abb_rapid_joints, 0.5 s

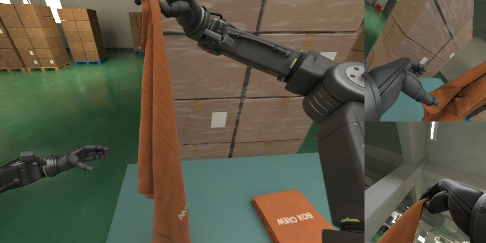R joints -59 138 78 76 43 70 96, 467 -86 861, -30 94 -18, -6 17 98, 0, tips 9 44 100, 19 46 105, 4 50 107, -10 41 103, -23 42 92. L joints 94 36 -127 65 30 61 145, 583 99 453, -49 -86 -12, -87 49 0, 70, tips 12 2 105, 17 -81 105, 3 -81 105, -10 -82 102, -23 -82 89. Torso joints 938. Base. Head -20 32. Camera 140 -31 830, 80 -29 -53, -34 -94 0
T_ROB_R: MoveAbsJ [-59.1,137.6,78.0,76.1,43.2,69.7,95.8], vmax, fine, tool0;
T_ROB_R: g_MoveTo 0.0;
T_ROB_R: Set_thumb [8.9,43.8,100.0];
T_ROB_R: Set_index [19.4,46.1,105.3];
T_ROB_R: Set_middle [3.6,50.5,107.3];
T_ROB_R: Set_ring [-10.3,40.8,102.5];
T_ROB_R: Set_little [-23.0,41.8,92.0];
T_ROB_L: MoveAbsJ [94.2,36.3,-127.1,65.0,29.9,61.2,145.2], vmax, fine, tool0;
T_ROB_L: g_MoveTo 70.0;
T_ROB_L: Set_thumb [12.5,1.9,104.6];
T_ROB_L: Set_index [17.5,-80.7,105.2];
T_ROB_L: Set_middle [3.5,-80.7,105.1];
T_ROB_L: Set_ring [-10.2,-81.5,102.1];
T_ROB_L: Set_little [-23.2,-81.6,89.1];
Set_torso [938.0];
Set_base [0.0,0.0,0.0];
Set_head [-20.1,31.9];

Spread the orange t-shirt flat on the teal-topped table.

T_ROB_R: MoveAbsJ [-60.2,139.0,78.7,77.3,44.7,71.0,95.0], vmax, fine, tool0;
T_ROB_R: Set_thumb [17.0,67.0,84.9];
T_ROB_R: Set_index [15.9,26.2,95.4];
T_ROB_R: Set_middle [4.4,36.8,100.1];
T_ROB_R: Set_little [-22.9,41.7,92.0];
T_ROB_L: MoveAbsJ [90.2,29.6,-126.4,52.2,29.3,71.7,148.9], vmax, fine, tool0;
T_ROB_L: g_MoveTo 69.8;
T_ROB_L: Set_thumb [12.1,1.9,104.4];
T_ROB_L: Set_index [17.5,-80.3,105.7];
T_ROB_L: Set_middle [3.4,-80.9,105.1];
T_ROB_L: Set_ring [-10.3,-82.0,102.1];
T_ROB_L: Set_little [-23.0,-82.4,88.6];
Set_head [-20.0,32.1];
